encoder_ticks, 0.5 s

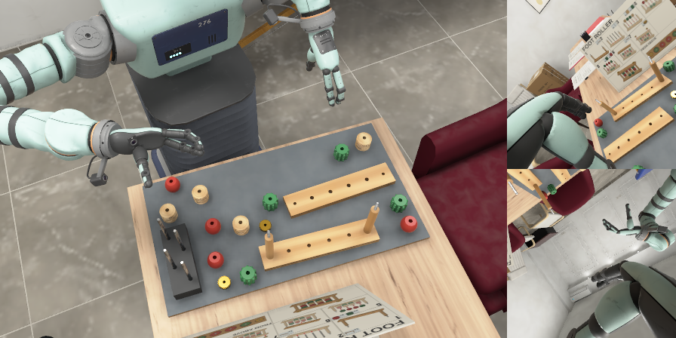R joints 87 97 -55 123 28 3 -19, 558 -175 412, 95 25 16, -24 97 -8, 81, tips 13 -10 103, 18 89 104, 3 90 105. L joints 113 77 -56 127 127 -117 115, 455 164 316, 0 0 -100, -100 0 0, 81, tips 13 10 103, 18 -89 104, 3 -90 105. Torso joints 154. Camera 990 -202 1077, -47 18 -86, 43 90 -5
3039,3157,1420,3450,2362,2080,1836,81,13,-10,103,18,89,104,3,90,105,3332,2927,1408,3488,3492,719,3355,81,13,10,103,18,-89,104,3,-90,105,154

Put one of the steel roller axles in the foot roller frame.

2940,3035,1555,3372,2763,1512,2334,81,13,-10,103,18,89,104,3,90,105,3332,2928,1408,3490,3493,720,3356,81,13,10,103,18,-89,104,3,-90,105,154
